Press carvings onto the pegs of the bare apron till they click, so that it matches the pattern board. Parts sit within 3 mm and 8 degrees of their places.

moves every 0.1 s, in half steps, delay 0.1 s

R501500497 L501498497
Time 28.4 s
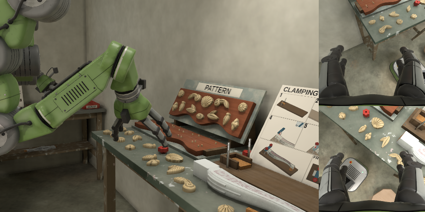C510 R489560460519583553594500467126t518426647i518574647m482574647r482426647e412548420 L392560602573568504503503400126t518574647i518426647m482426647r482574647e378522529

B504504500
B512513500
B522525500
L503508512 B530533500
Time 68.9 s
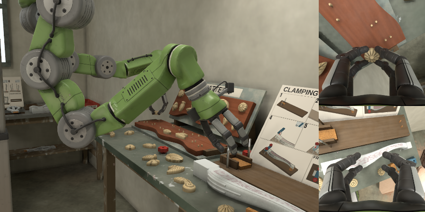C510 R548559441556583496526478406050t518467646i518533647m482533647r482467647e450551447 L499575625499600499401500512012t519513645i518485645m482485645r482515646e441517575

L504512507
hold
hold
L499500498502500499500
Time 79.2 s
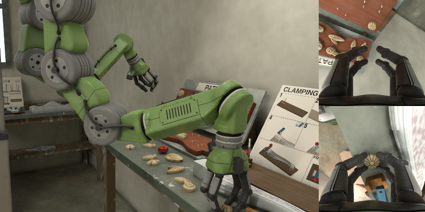C510 R541591419500600501595500532018t518483647i518517647m482518647r482482647e469547440 L489543619545580540422513561019t519518647i518482647m482482647r482517647e413537552

Rt500507497i500489495m500488495r500511495
Rt500512495i500482492m500481492r500518492
Rt500513494i500481492m500481492r500519492
R498486501
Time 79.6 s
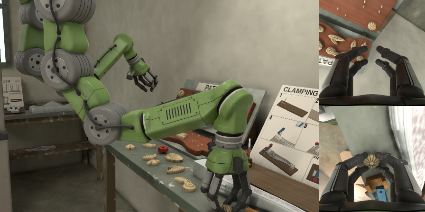C510 R541591419500600501595500532014t519485646i518515646m482516646r482484646e469547440 L489543619545580540422513561019t519518647i518482647m482482647r482517647e413537552

R498466504
R498444513
R496424525
R491428552
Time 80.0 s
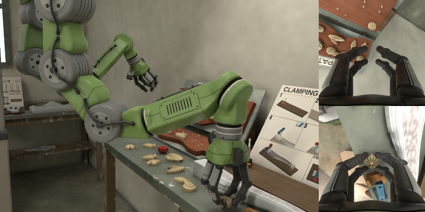C510 R541584421501600501595499532013t519486646i518515646m482515646r482485646e470544440 L489543619545580540422513561019t519518647i518482647m482482647r482517647e413537552

R485452585
R483474605501498502500
R482482612
R483488614501498502500
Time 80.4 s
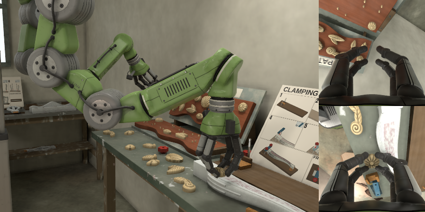C510 R539573437501600500594499533013t519486646i518515646m482515646r482485646e467538445 L489543619545580540422513561019t519518647i518482647m482482647r482517647e413537552

R486490615501496502500
R492492613
R501496613502496499500
R509498615
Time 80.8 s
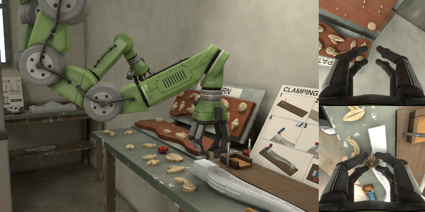C510 R537571462500600499594500535013t519486646i518515646m482515646r482485646e465534451 L489543619545580540422513561019t519518647i518482647m482482647r482517647e413537552

R514500615503496501500
R520502613
R526504612502498499500
R530506610502496499500
